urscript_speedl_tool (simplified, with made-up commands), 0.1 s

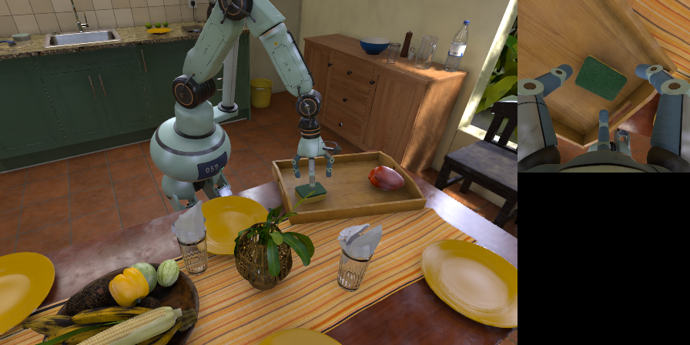R 182 616 840, 12 98 -16, -93 6 -36, 101, tips 0 -58 147, 51 29 147, -51 29 146. Camera 1470, 0 58 82, 100 0 0

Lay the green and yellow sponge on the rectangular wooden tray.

speedl(in_tool([0.079, 0.042, -0.172, 0.34, 0.21, 0.08]), a=5)
rq_move(74)
set_thumb([0.000, 0.000, 0.000])
set_index([0.000, 0.000, 0.000])
set_middle([0.000, 0.000, 0.000])
